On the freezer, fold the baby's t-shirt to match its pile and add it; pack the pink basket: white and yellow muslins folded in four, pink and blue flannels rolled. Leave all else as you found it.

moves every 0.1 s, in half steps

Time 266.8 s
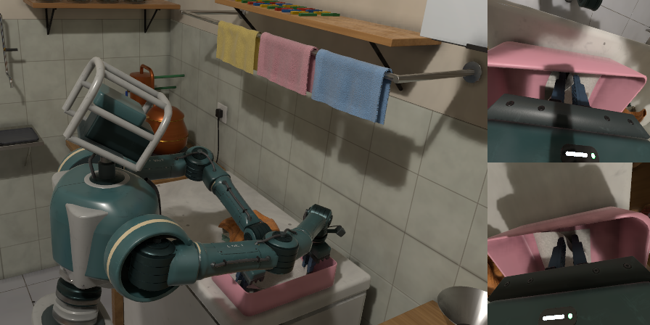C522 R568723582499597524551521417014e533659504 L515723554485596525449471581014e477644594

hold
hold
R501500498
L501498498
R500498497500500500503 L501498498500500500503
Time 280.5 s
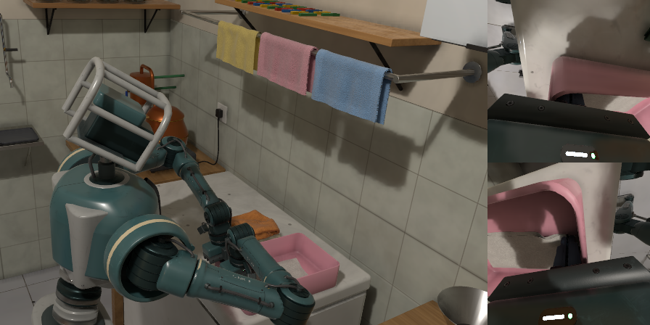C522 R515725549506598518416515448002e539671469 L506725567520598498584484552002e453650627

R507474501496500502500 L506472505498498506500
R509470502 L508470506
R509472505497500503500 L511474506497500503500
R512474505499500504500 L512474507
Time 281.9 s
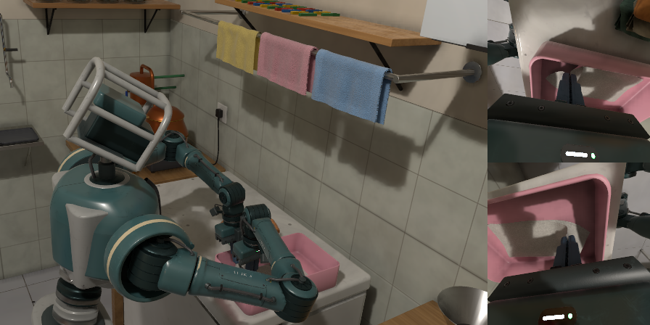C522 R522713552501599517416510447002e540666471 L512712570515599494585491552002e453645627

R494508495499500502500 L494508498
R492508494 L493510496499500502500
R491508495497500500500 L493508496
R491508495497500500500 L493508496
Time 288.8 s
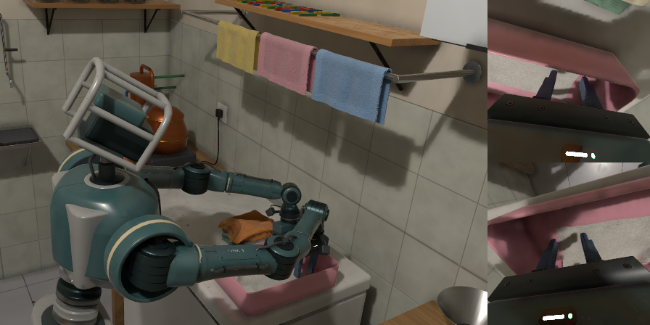C522 R564722571496600502415498447044e533662503 L555722591510598480585503553045e475658597

R502518501 L502518501
R500518500 L501516498
R501512498 L501510498
hold
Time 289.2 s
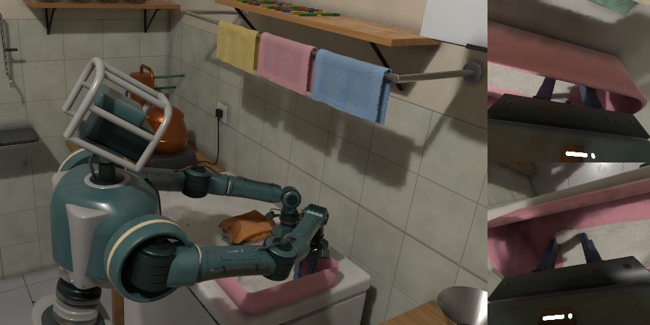C522 R564725571496600502415497447044e532664504 L555725592510597480585503553045e476660595

L500500500
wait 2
R500504500 L500502500
R500506500 L501506498
R499508502 L501508498
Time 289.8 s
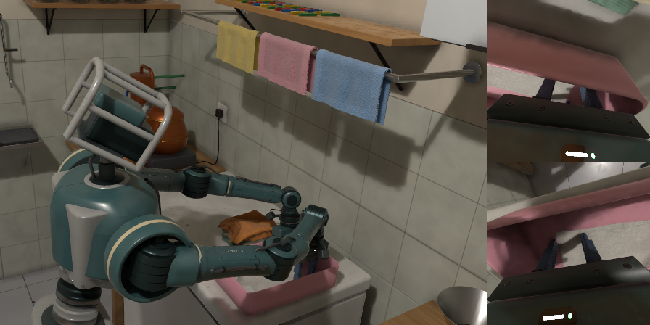C522 R564725571496600502415497447044e532664504 L555725592510597480585503553045e476661594

R499508502 L501506498
R500508500 L500508500
R500508500
R500510500
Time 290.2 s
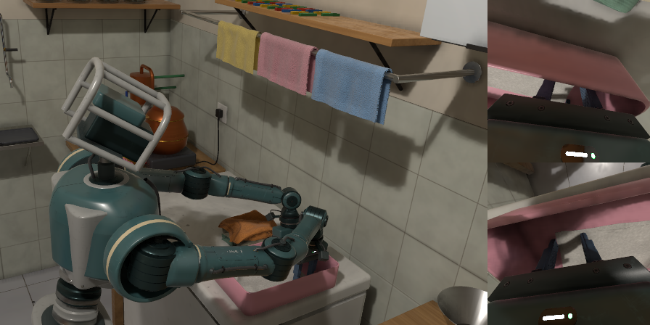C522 R564726571496600502415498447044e532664504 L555725591510597480585502553045e476661594

hold
hold
L500510497
R500510500499500502500
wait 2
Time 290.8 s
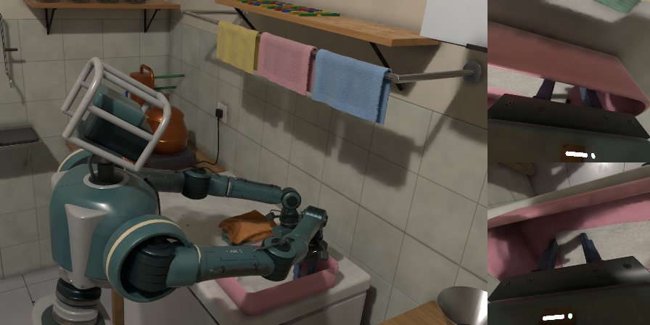C522 R564727571496600502415498447044e532664504 L555725591510597480585502553045e476661594

hold
R500510500500500500500 L501508498
R500508500500500500495 L498508499498500499495
R497508497 L497508497
R495508496499500502494 L495508496499502502491
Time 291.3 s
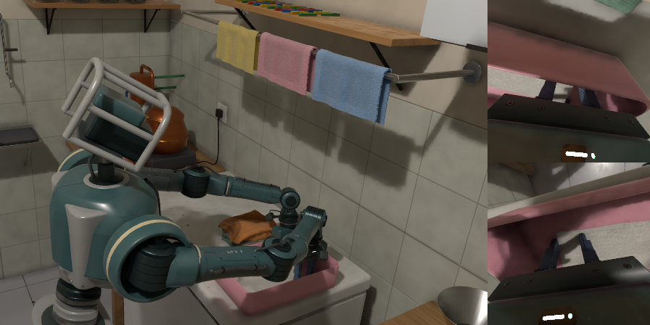C522 R563727571497600502415499447039e532665504 L555725591511597479585502553040e475661596

R495510496 L497508497
R497510495500500500496 L497508497500500500494
R494510495 L495508496
R495508496499500502494 L494510498499500502495
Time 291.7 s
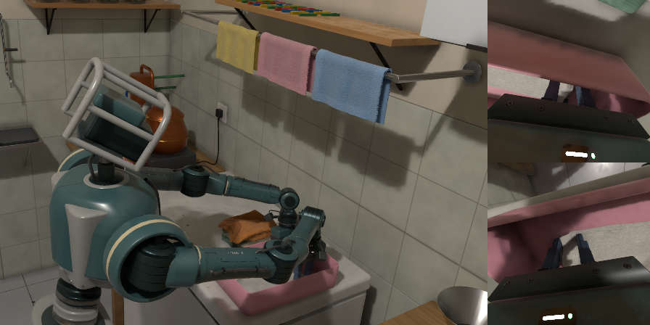C522 R562727571497600502415499447030e533665502 L554725590510597479585502552029e474661598

R495508496 L494510498
R497510495499500502495 L496508499499500502495
R497510495 L494508498
R497508495500502500495 L496510499502500501495
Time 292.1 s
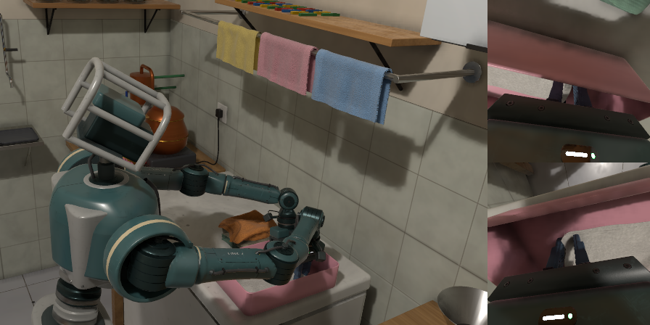C522 R561727570496600502415498447019e533665501 L553725589509597478585503552019e474661599

R494508495 L494510498
R497510495499500502496 L494508498499500502495
R495510496 L494508498499500502500
R495510496499500502497 L494510498500498500495
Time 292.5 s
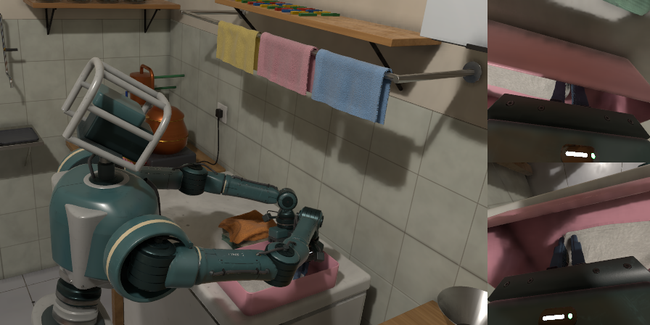C522 R560726570496600502415498447010e534665500 L552725589509597478585504552012e473661601

R497508495497500503500 L494510498
R497508495 L494508501500500503495
R498510496 L494510501500500503495
R498510496 L497510500500500500495
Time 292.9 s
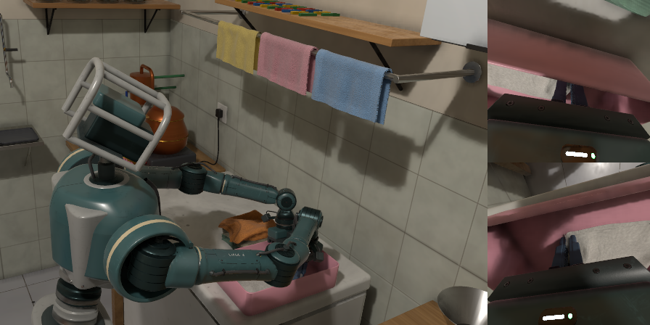C522 R559726569495600501415496447005e534665500 L551725588509597478585504553009e472661602

hold
hold
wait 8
R501508496 L499508502
R501500496 L499502502
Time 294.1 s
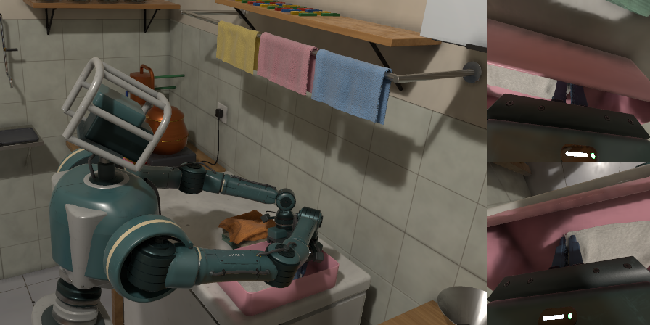C522 R559726569495600501415496447005e534665500 L551725588509597478585504553009e472661603

R500492497 L499494502
R501484498500500500495 L499484502502500501500
R500476500503500500500 L499478502503500500500
R500474500504500498500 L500474500504500498500
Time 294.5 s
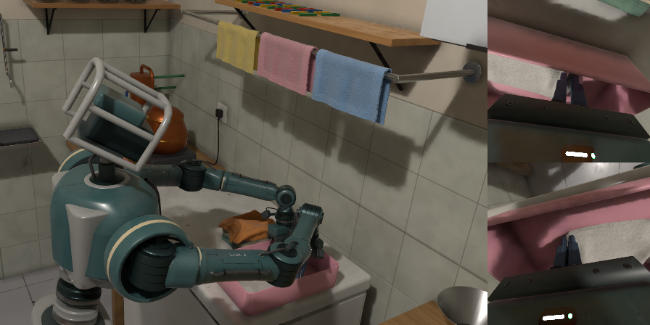C522 R559723569495600502415497447002e535664498 L551722588509597480585503553009e472659604

R500476500 L498476499504500498500
R500476500503500500500 L500476500503500500500
R499476502504500498500 L500476500503500500500
R500476500 L501476498503500500500
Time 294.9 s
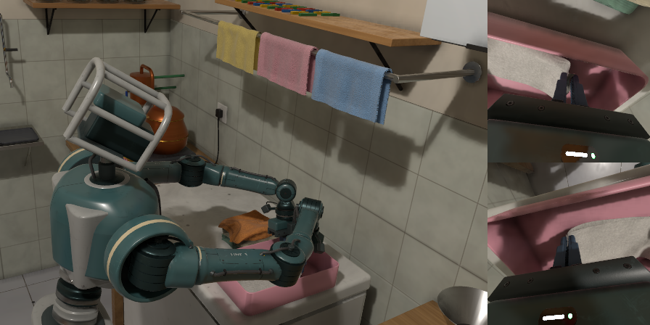C522 R559717569496600504415499447002e536662496 L551716588510598482585501553009e471656606

R500476500503500500500 L500476500504500498500
R500476500503500500500 L500476500504500498500
R500478500503500497500 L500478500503500500500
R500486500 L498486499
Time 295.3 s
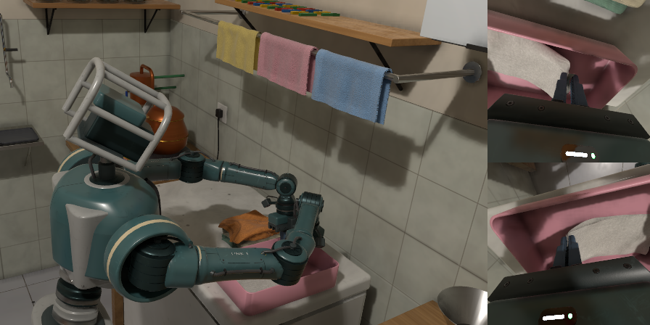C522 R559712569498600506415501447002e537660495 L551711588511598485585499553009e471654607

hold
hold
hold
R496484499503500500500 L498486499504500498500
R493470499506500499500 L493470496505500497500
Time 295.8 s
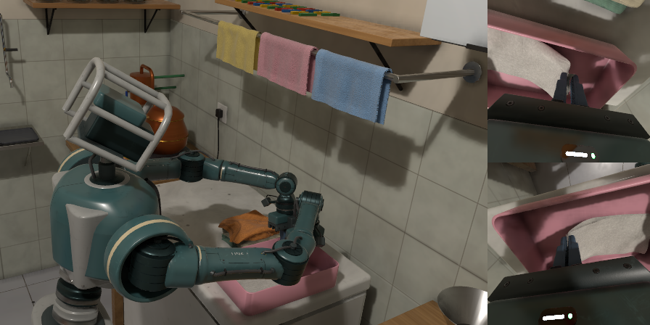C522 R559711569498600507415502447002e538659494 L551710588511598486585498553009e470653607

R490470497507502498500 L485470496505500497500e487472523
R484478494505500497500 L481478495505500497500e484476526
R476482491505500497500 L475484490504500495500
R472484487505500494500 L469486485504500495500
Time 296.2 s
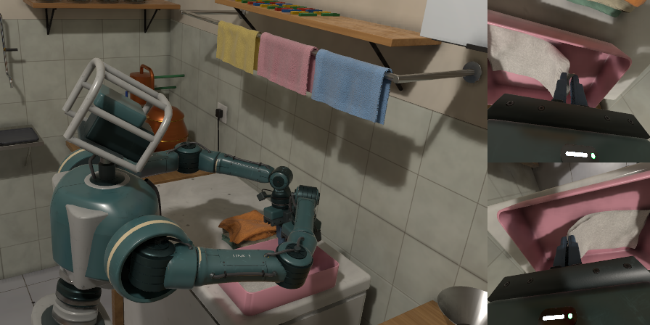C522 R555705568500599511415506448002e539658489 L547704586515598490585493553009e467648613

R467488486505500494500 L465490486505500494500
R466490485504500495500 L465492486505500494500
R466496485505500497500 L465496486505500497500
R467500486507500495500 L466500485505500497500
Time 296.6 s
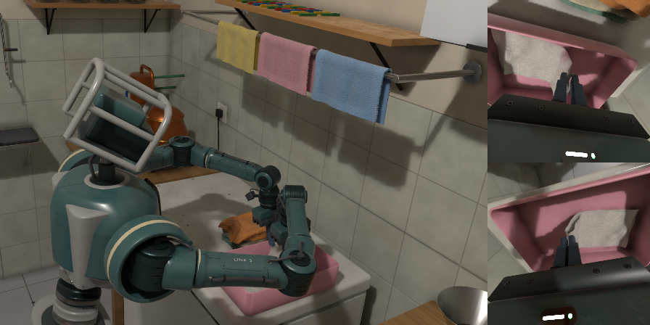C522 R548703564504599515415512448002e541658482 L539702583519598494584487553009e461646619

R469504487505500494500 L467504486505500494500
R469506487505500494500 L467508486505500494500
R469508487505500494500 L467510486504500495500
R469512487505500494500 L467510486504500495500
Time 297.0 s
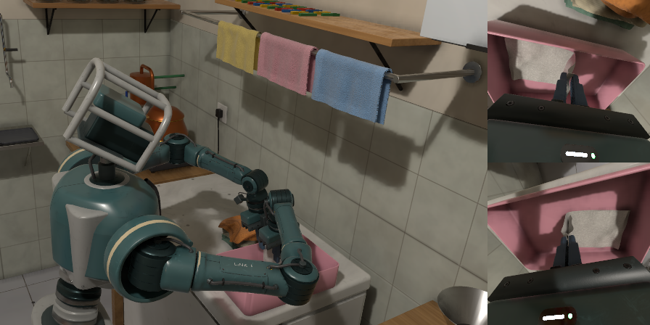C522 R542704562508598519416517449002e541660477 L532704580523597497583482552009e457645623

R469514487505500494500 L469512487505500494500
R472514487504500495500 L470514489507500495500e491496508
R473514488504500495500 L472516487504500495500e492494506
R473518488505500494500 L473518486504500495500
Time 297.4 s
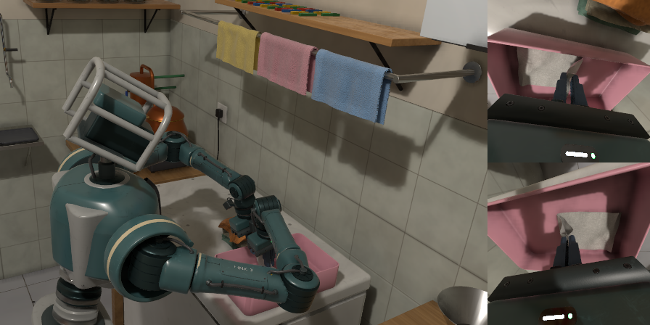C522 R534707559513596523417523449002e541662473 L525707577527596501582476551009e454645626

R476522488504500495500 L473522488504500495500
R478522489502500494500 L478522489502500494500
R487514494 L485514493
hold
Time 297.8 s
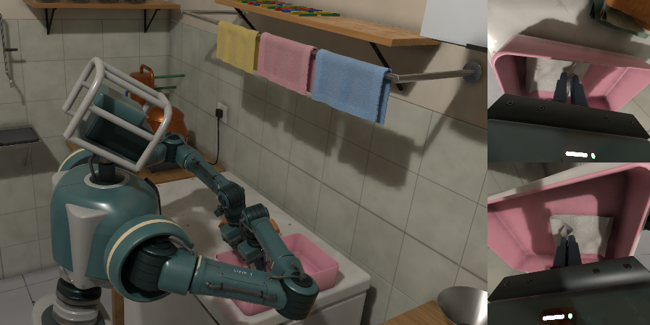C522 R530711557517595525418528450002e541665471 L520711574531595503581472551009e453646627

hold
R500500500
hold
L500502500
R496502499501500498500 L497504500
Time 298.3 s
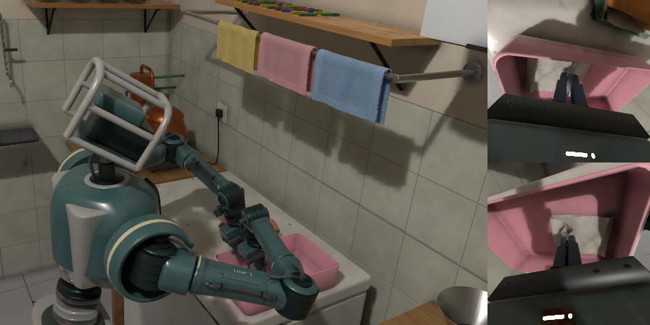C522 R530711556517595525418527450002e541665471 L520711574531595503581472551009e453646627

R493506496 L494506498501500498500
R493506496503500497500 L493506496503500497500
R493506496 L493506496
R493506496501498498500 L491506498501502498500
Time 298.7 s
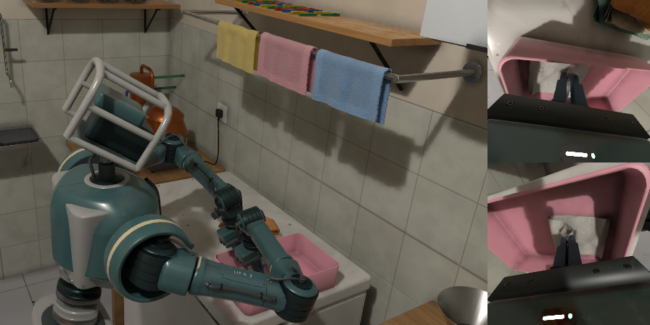C522 R528713556518595526419529450002e541665471 L519712574532595504581470550009e452647627

R493506496501500498500 L493506499
R493506496503500497500 L494506498501500498500
R494506495 L493506496
R494506495501500498500 L493506496503500497500
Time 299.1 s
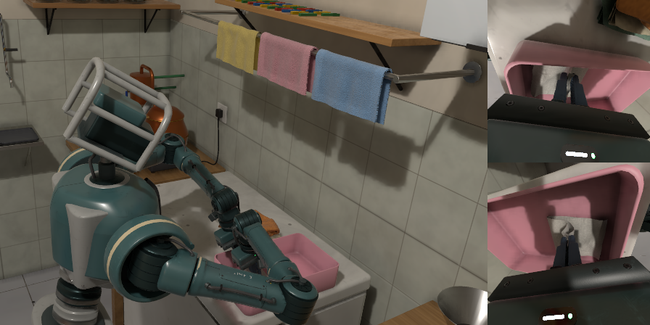C522 R526714555520594527419531450002e540666470 L517714573534594505581469550009e452648628

R493508496501500498500 L494508498
R491508498501500496500 L494508498501500498500
R494506498 L494506498501500498500
R494506498501500498500 L493508499
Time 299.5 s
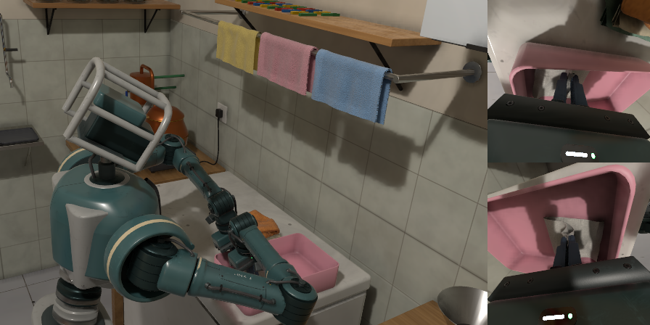C522 R525716554521594528420533450002e540667470 L516715573535593506580467549009e452648628

R493508496501500498500e497514495 L493508499501500498500
R493510496503500497500e494522495 L494508498
R493508496e493522496 L494508498501500498500
R494508498501500498500e494520498 L494508498
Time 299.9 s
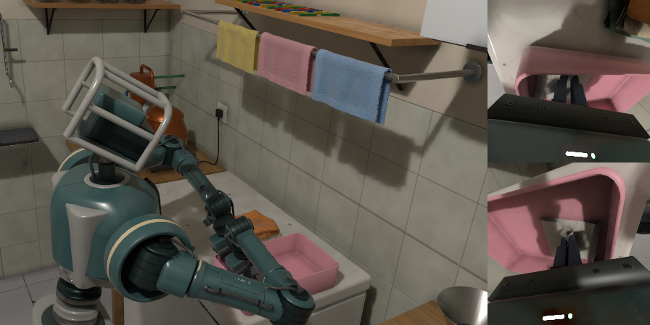C522 R523717553523593529420535451002e539671469 L514717572536593507580465549009e452649628

R494508498e494518498 L494508498500500497500
R494508498501500498500e494516498 L494508498
R494506498e494516498 L494508498501500498500
R494508498501500498500e494516498 L494508498
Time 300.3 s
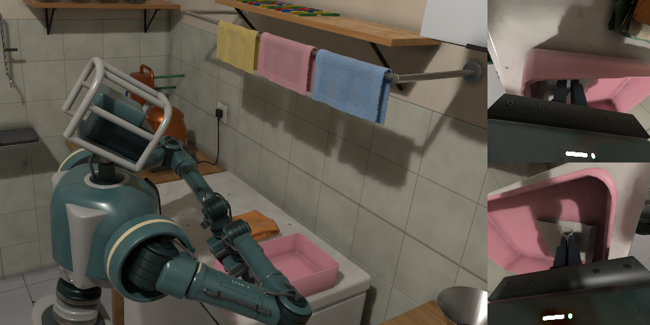C522 R522719553523593530421536451002e538675468 L513719572537592507579464549009e451651628

R494508498e494516498 L496508499501500498500
R494510498500500497500e494514501 L496510499501500498500
R494510498501500496500e494514498 L494510498501500498500
R496508499e494512498 L497508497
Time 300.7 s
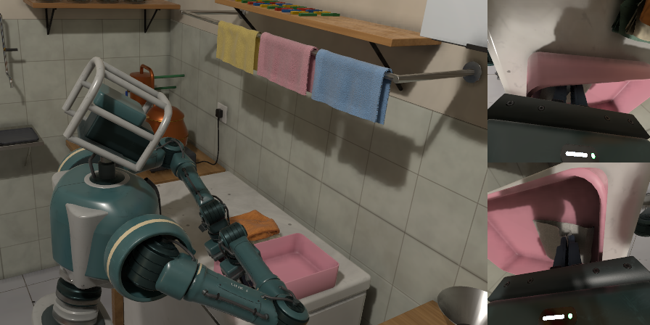C522 R520721552525592530421538451002e536678468 L512721571539592508579463549009e451652628

L498504499
hold
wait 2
R497500497 L497500500
R493500496 L494500498
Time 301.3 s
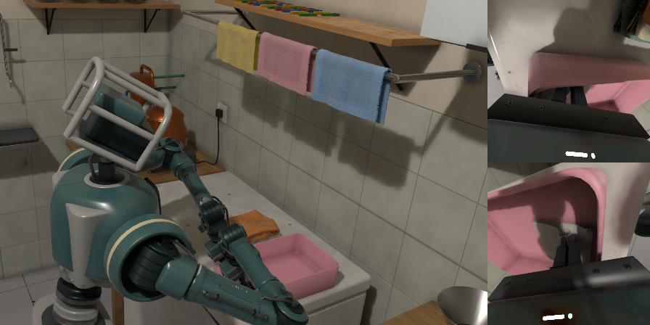C522 R520721552525592530421538451002e536679468 L512721571539592508579463549009e451652628

R493502496e497510497 L493500496
R493500496500500500514e496512499 L494500495500500500511
Re497508497 L497498497
hold
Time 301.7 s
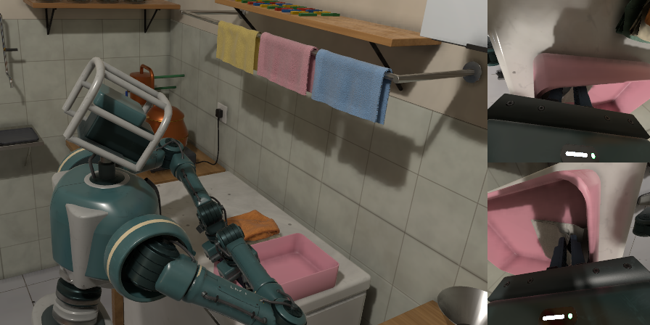C522 R519721552525592530421538451014e535681468 L510721571539592508579463549020e451652628

hold
R500500500 L500500500
hold
R500498500
L498498499
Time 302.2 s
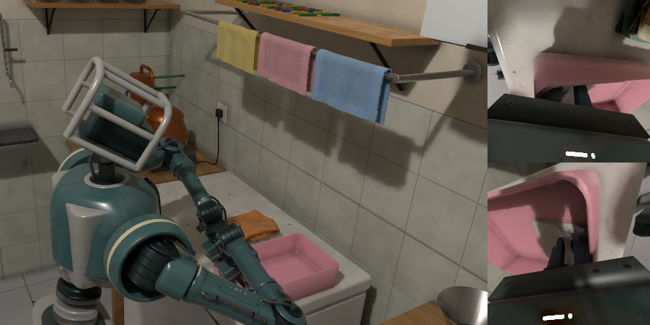C522 R519721552525592530421538451016e535681468 L510721571539592508579463549020e451652628

R498498499
R497496497500500503500 L497496497
R495492496499500504500 L497492497499500502500
R495490496496500505500 L496490499497500503500
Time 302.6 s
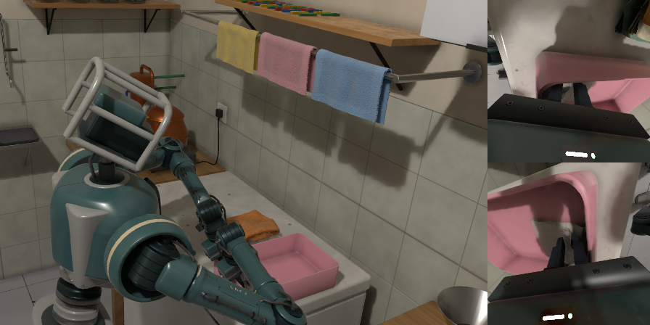C522 R518720551523593530421536451016e535680467 L510720570538592507579464549020e451651628

R496490499496500505500 L494490498496500505500
R496486499495500506500 L494486498496500507500
R495482496495500509500 L495482496495500509500
R494480495495500509500 L495480496494500511500
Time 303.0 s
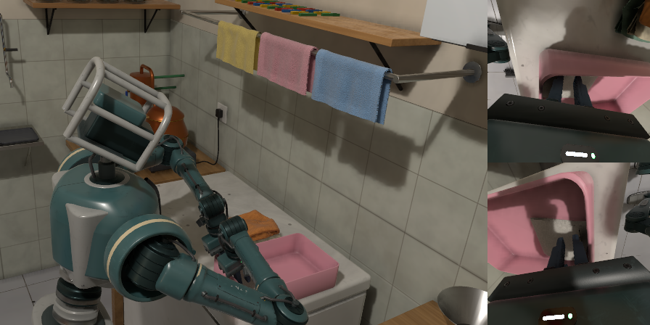C522 R517717550518595526419530450016e536679469 L508716569533594504581470550020e450650629

R495478496494500508504 L494478498494498511503
R498470499494500511500 L497470497495500509500
R500462500494500511506 L500462500494500508504
R502460501494500508500 L502458501494500508500
